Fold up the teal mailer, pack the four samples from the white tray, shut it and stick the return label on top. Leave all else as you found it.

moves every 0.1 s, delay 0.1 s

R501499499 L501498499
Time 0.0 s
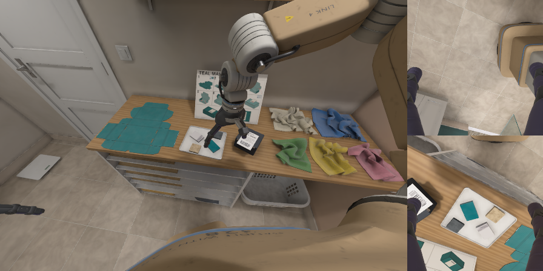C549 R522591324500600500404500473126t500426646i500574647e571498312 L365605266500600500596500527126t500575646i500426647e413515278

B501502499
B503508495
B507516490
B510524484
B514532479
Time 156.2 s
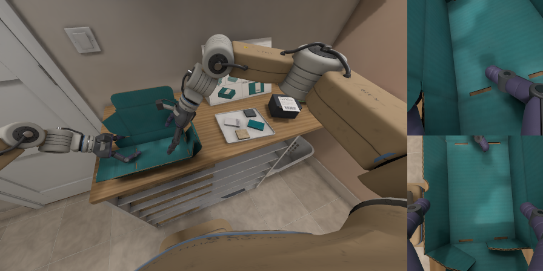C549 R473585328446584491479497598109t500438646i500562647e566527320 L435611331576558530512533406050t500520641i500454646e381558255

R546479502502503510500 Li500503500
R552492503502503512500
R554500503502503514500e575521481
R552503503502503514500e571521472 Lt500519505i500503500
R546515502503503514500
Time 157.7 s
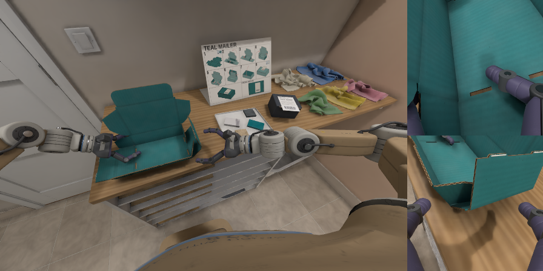C549 R499600325417540538532480592108t500438646i500562647e614565295 L435611331576558530512533406051t500521641i500453646e381558255

R489497507495507500500
R492497511496503499500
R494496510497501499500
R496497505
hold
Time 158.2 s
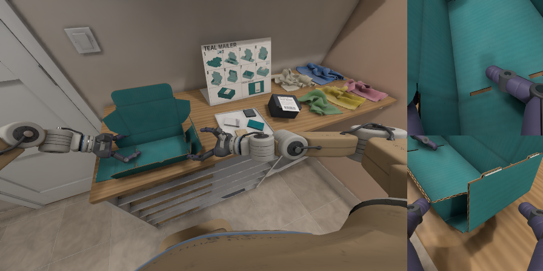C549 R496600329419543541538486591108t500437646i500562647e610564299 L435611331576558530512533406052t500521642i500453646e381558255

R499499499t500501500
hold
Rt500502501
hold
R498499499
R497499499
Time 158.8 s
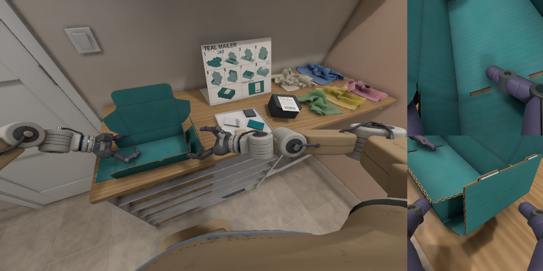C549 R495599329419543540538486591108t500438646i500562647e609564300 L435611331576558530512533406052t500521642i500453646e381558255

hold
Rt500501500
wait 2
R497499499500497500500t500500499i500491500
R495499499500492499500t500499500i500488500
R494498499502489498500t500499500i500489500
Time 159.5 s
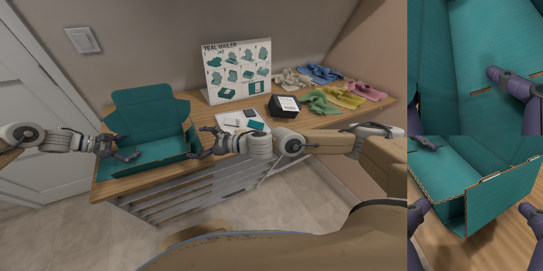C549 R494600329418543538535486592103t500438646i500557647e609564301 L435611331576558530512533406052t500521642i500453646e381558255

R494497498504488498500t500508501i500494501
R493497498505487498500t500508501i500498501
R492496498507486498500t500511501i500494501
R492496498508485497500t500507500i500492500
R492497497507484496500t500507500i500494500
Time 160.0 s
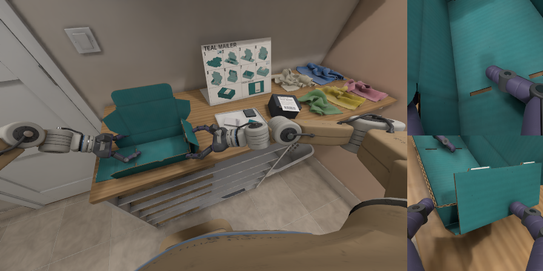C549 R491598329413544522513476596089t500445647i500550647e607560304 L435611331576558530512533406052t500521642i500452646e381558255

R492497497506483495500t500506500i500494500
R492498497504483495500t500506500i500493500
R492498499503484495500t500506500i500493500
R492498500501485495500t500507499i500491499
R492498501500487494500t500508499i500489499
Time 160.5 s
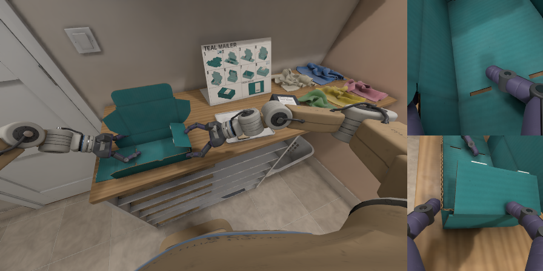C549 R487598327413550501483468593076t500452646i500545647e600555310 L435611331576558530512533406052t500521642i500453646e381558255

R493498500500488494500t500509500i500488499e479484514
R495499500500493496500t500511500i500487499
Rt500511499i500488498
Ri500492499
R500499500500500500500t500506499i500497500
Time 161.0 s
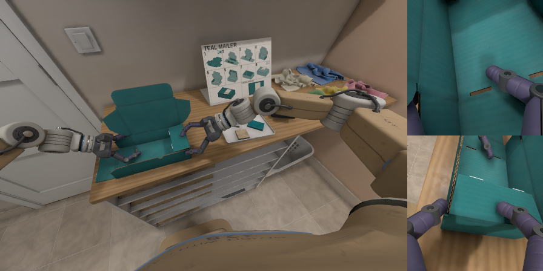C549 R485598327417555489468470590054t500461646i500531645e595551314 L435611331576558530512533406052t500521642i500452646e381558255

Rt500504500i500501501
Rt500503500i500502501
R499499500500500500500t500502500i500504501
R498500501499498498500
R496501501499496496500t500502500i500503500
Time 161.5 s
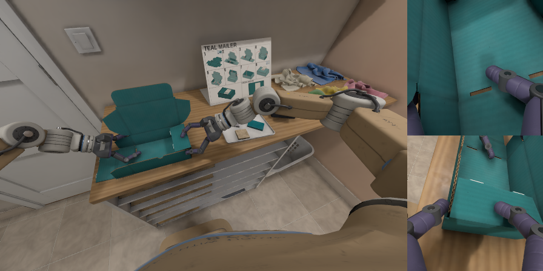C549 R485598327417555488467470590055t500461646i500532646e594550314 L435611331576558530512533406052t500521642i500452646e381558255

R495502502498495495500
R495503503498495494500t500502500i500502500
R495504504497496494500
R495504504496496494500
R496505504496496494500
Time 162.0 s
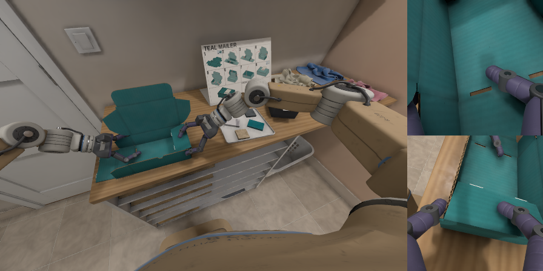C549 R483600328424561478457478588061t500458646i500535646e584547318 L435611331576558530512533406052t500521642i500452646e381558256

R496505504498496494500
R497505503499497495500 L500508495
R498504503500498496500
hold
R499502501
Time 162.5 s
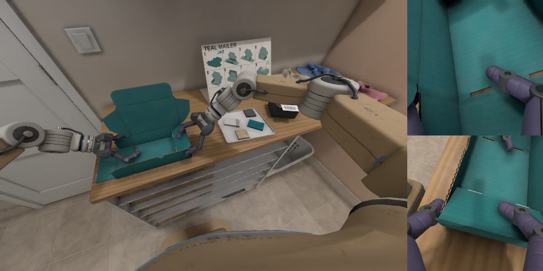C549 R482601329431566470450486585063t500456646i500536646e577543320 L435611331576558530512533406052t500521642i500452646e381558256

hold
R499501501501500500500
hold
hold
R500501501 Lt500519504
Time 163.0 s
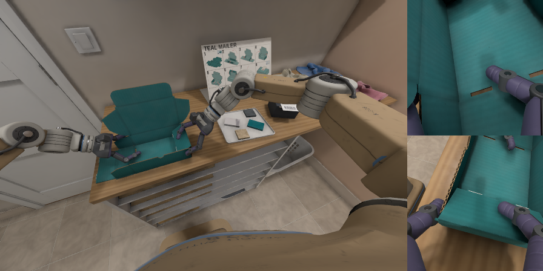C549 R482601329432567470449486585063t500456646i500536646e577543320 L435611331576558530512533406052t500521642i500452646e381558256

L500508497t500520504
Lt500523504i500503500
L499507496t500524504
L490499495t500525504
L479492494t500529504
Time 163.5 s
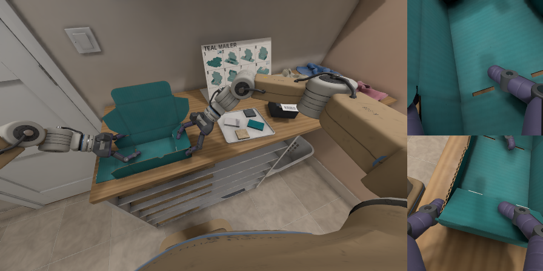C549 R482602329431566470449485585063t500458646i500537646e577543320 L432609330576558529512532406062t500533644i500454646e381557256

L464490490t500529502
L455491485t500522500
L453488480499500500500
L459483476497499500500t500503500
L477475470494498500500t500491501e481482480
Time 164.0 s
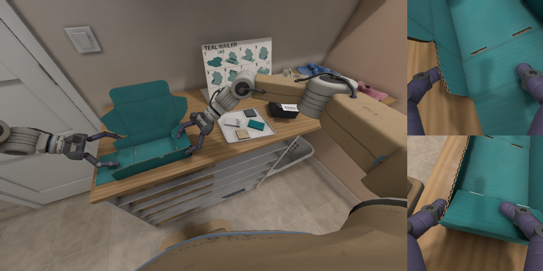C549 R482602329431567471449485585062t500459646i500537646e578543319 L413604323575559529512530405087t500559645i500455646e375549251

L497468468491498499500t500488501e481482474
L518464478492499500500t500490500e488485482
L534467494495499501500
L546478507495498502500t500498500
L551489514494497503500
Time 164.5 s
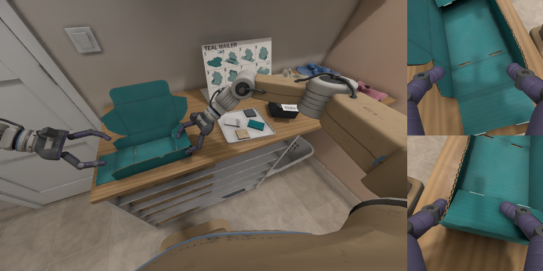C549 R482602329431567471449485585062t500460646i500538646e578543320 L422590316573563524515519403075t500546646i500455646e370544244

L552497516494496503500
L551500516494495503500
L551501516494495503500
L550501516495495503500
L546503515495495503500
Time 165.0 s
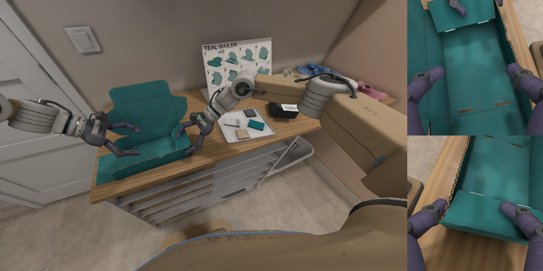C549 R482602329431567471449485585062t500460646i500538646e577543319 L448590325568570522522509403074t500546646i500455646e381546259

L545504515494495504500
L543504514494495504500
L542506514495495504500e536493527
L535510512496496504500
L528514509497497503500
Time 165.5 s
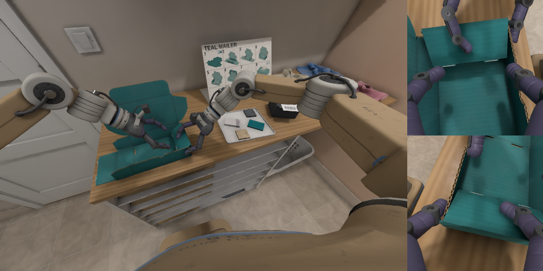C549 R482602329431567471449485585062t500460646i500538646e577544319 L469595332561577520529501404074t500546646i500455646e398544273

L517518504
L507520501
L501519499501499500500
L501516499500499500500
Rt500496500i500506500 L501511498
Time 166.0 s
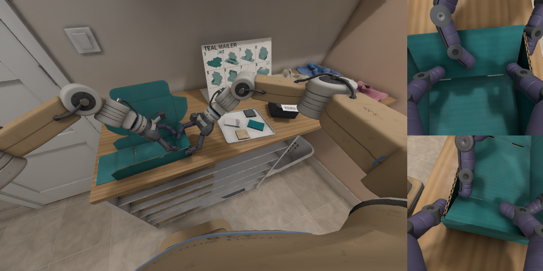C549 R482602329431567471449485585060t500459646i500536646e577544319 L474604334560578520532500405073t500545646i500455646e403549275

Rt500490500i500512501 L501505498i500499501
Rt500489499i500512500
Ri500507500
Rt500499500
Rt500502501 Li500501500
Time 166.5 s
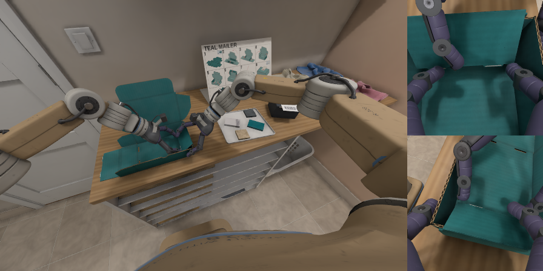C549 R482602329431567471450485585084t500448645i500548647e577544319 L474606334560578520532500405075t500546646i500454647e403550274

R500498499501500502500t500496501i500508500
R500496500505501508500
R501495501508502513500
R504494502509505514500
R505494502507509513500 Li500501500
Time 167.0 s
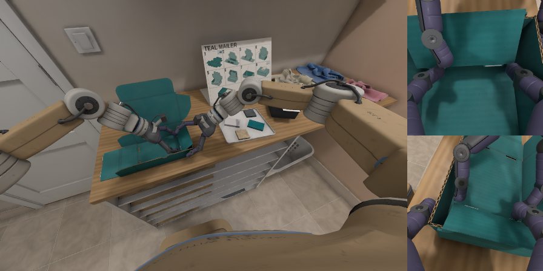C549 R483601330422559479456471585095t500444646i500555647e586549317 L474606334560578520532500405074t500546646i500455647e403550274

R506494501506511513500
R508496499504513512500
R509498499502515510500
R508499499499516508500
R508500499497516506500 Li500501500
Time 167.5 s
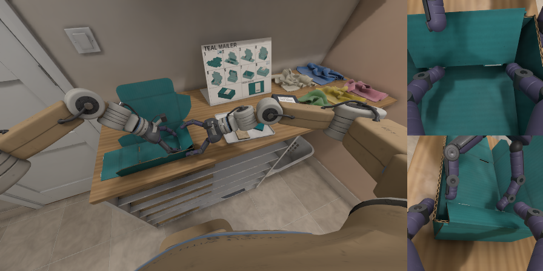C549 R486599331410544503483460590096t500444646i500556647e600558308 L474606334560578520532500405074t500546646i500455647e403550274

R508501499494516504500
R506503499491514501500
R504504500488511498500
R501504500486507496500e495494506
R499504501486502495500
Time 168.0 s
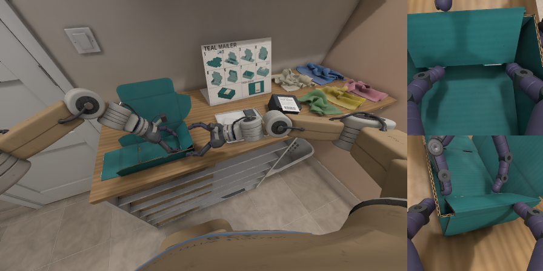C549 R489601332412545515504476597096t500444646i500556647e604560305 L474606334560578520532500405074t500546646i500455647e403550274

R497505502485497495500
R497505502487495496500 L500499500
R497502501492495497500i500499500 L501499503501499498500
R497500500498496499500 L503499506502498496500
R497499500500496500500 L504500506
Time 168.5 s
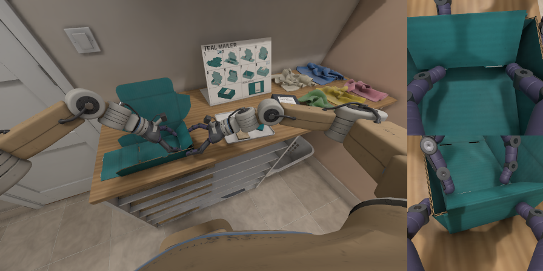C549 R488604334414552502498493600098t500444646i500558646e599557309 L474606335561576522533500406073t500546646i500456646e403551274

Ri500496501 L506501505501499497500
R497499499500496500500i500494501 L507503504
R496499499501496500500 L508505502i500498501
R495499499501495501500i500491502 L509507501i500497501
R495499499i500489502 L509507500i500496502
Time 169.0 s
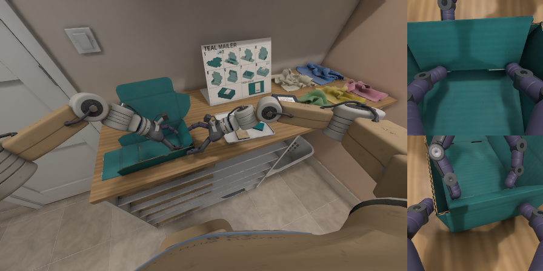C549 R489604335414552500495493600101t500444646i500561645e598557310 L476607338562574524535501406072t500546646i500457645e405552275

hold
R494498497500496500500i500487503 Li500496502
Ri500486503 Li500495502
R494499496i500485503
Ri500485503 L506504499i500494502
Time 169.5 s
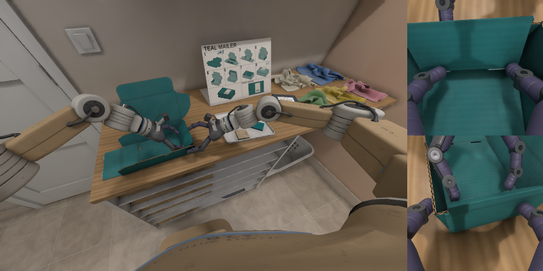C549 R489604336414552499495493600100t500444646i500560646e598557311 L476607339562574525536501407072t500546646i500457645e405552275

R495499496501497500500i500484503 L505502501499501500500
R496499496500498500500 L504500503i500493503
R497499496500499500500i500483502 L503498504499500500500t500499500
R498499495500499500500i500482502 L502496504499500499500i500491502
R499499495500499500500 L503494502i500490501
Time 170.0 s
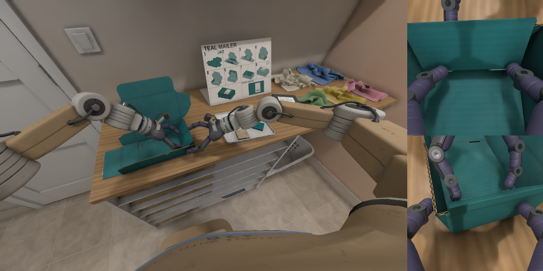C549 R489604336415552502498493600098t500444646i500558647e598557310 L476606340562574525537500407072t500546646i500457648e406551275

R499498496500499500500i500481501 L504493500i500490501
Li500492500
L502497498t500497500i500501499
Lt500488499i500519498
Ri500489500 Lt500476496i500537492
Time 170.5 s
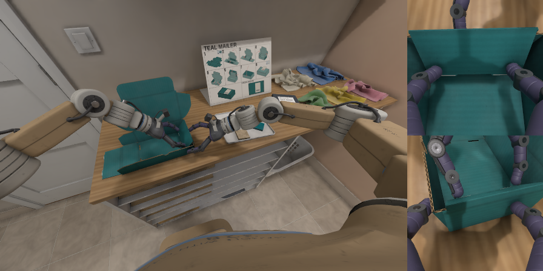C549 R489604336415552502499493600091t500444646i500551647e599557309 L477605340562574524537500407072t500543646i500454647e407550276

Rt500499499i500506499 Lt500470493i500547486
Rt500489498i500517498 Li500534488
Rt500475494i500535493 Lt500491498i500514496
Rt500463485i500542485 Lt500500501i500500503
R500499498t500469484i500535483 Li500496504
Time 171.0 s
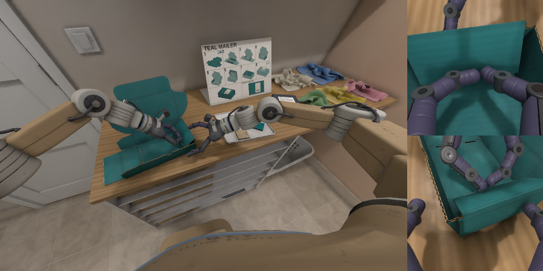C549 R489604335414552501497493600126t500419640i500581641e598557310 L477605340563574524536500407001t500514640i500497637e407550276

Rt500480487i500521487 Li500498502
Rt500489492
Rt500494494 Li500501499
hold
R499499502500498500500 Lt500517506i500475508
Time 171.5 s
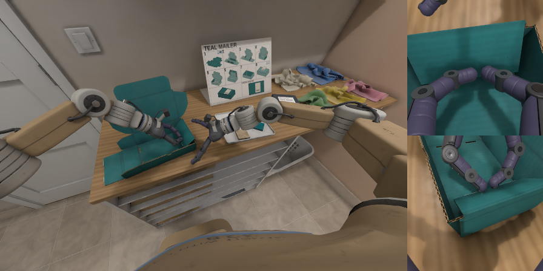C549 R489604335414552501497493600126t500399627i500602629e598557309 L477605340563574524536500407004t500516641i500495639e407550276

R497501510499492500500 Lt500534506i500463508
R496502517498487500500 Lt500539503i500464506
R495503519498485500500 L499499499t500519500i500473501
R494502517498485500500 Lt500501499i500486499
R493502514497485499500 Lt500493500i500496500
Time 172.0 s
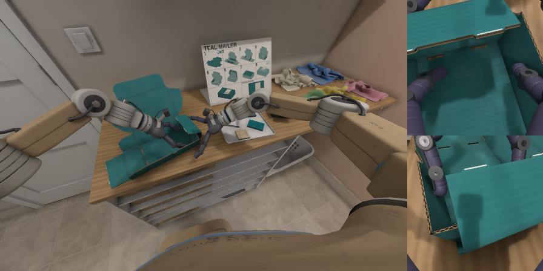C549 R487606342416551481476496597126t500399627i500602628e585553315 L477605340563574524536500407081t500550646i500453647e407550276

R492503510497485499500 Li500501500
R490503506497486500500
R491500504499487500500 Li500502500
hold
hold
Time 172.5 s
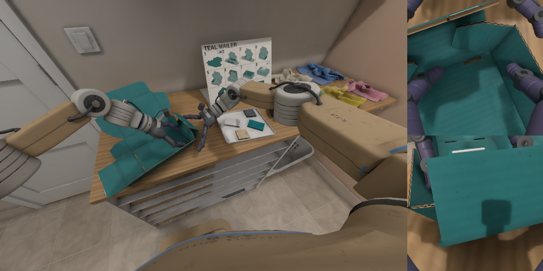C549 R484607346422550461455500589126t500399627i500602628e558548318 L477605340563574524536500407074t500545646i500454647e408550275

R501499497
hold
hold
Rt500512510i500487509
hold
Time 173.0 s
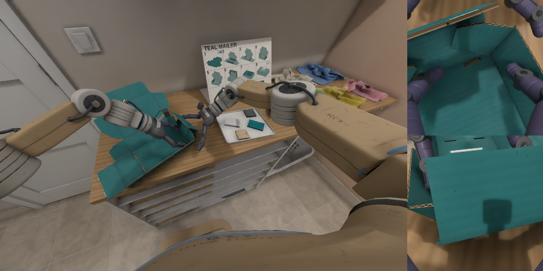C549 R484607346422550461455500589126t500401629i500600630e558547318 L477605340563574524536500407074t500545646i500455647e407550276

Rt500512510i500488508
R500498497500499500500t500513509i500491506
Rt500512508i500490506
R500498497500500500500t500501501i500494503
Rt500503501i500488505
